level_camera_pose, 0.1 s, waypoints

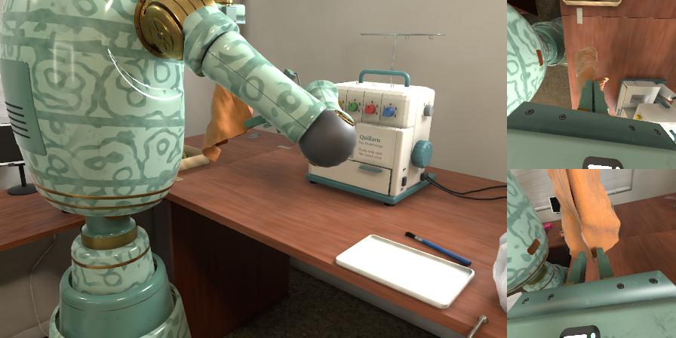R -1 215 1058, -74 36 57, 61 -1 79, 21. L -80 46 1124, 0 100 0, 83 0 56, 2. Base. Camera 416, 0 31 95, 100 0 0
R500554514426536557561499579021 L480512531500600500583500556002 B500500500

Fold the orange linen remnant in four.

R500554514427535559562499578017 L480511531500600500584500555004
